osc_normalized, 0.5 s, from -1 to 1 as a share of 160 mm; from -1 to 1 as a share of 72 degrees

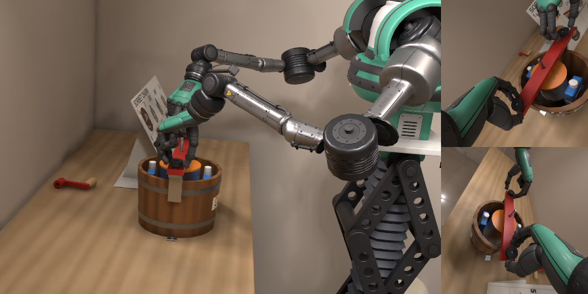R 504 -123 212, 0 -1 -100, 40 92 -1, 37, tips 15 21 124, 24 73 126, 6 73 125, -10 41 61, -22 40 55. L 503 124 211, 0 0 -100, -89 46 0, 34, tips 15 -23 124, 24 -73 126, 6 -71 125, -10 -42 57, -22 -41 52. Base. Camera 397 1422 645, 1 -96 -29, -100 -3 8

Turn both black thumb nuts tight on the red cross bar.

[0.005, 0.006, -0.002, 0.000, -0.002, 0.695, 0.23, 0.000, 0.000, 0.000, 0.000, 0.000, 0.000, -0.001, -0.006, 0.000, 0.001, 0.000, 0.008, -0.006, 0.006, 0.004, 0.006, -0.002, -0.001, -0.001, -0.006, 0.701, 0.25, 0.000, 0.000, 0.000, -0.006, 0.001, 0.000, 0.000, 0.000, 0.000, 0.000, 0.014, 0.033, -0.003, 0.004, 0.026, 0.000, 0.000, 0.000]
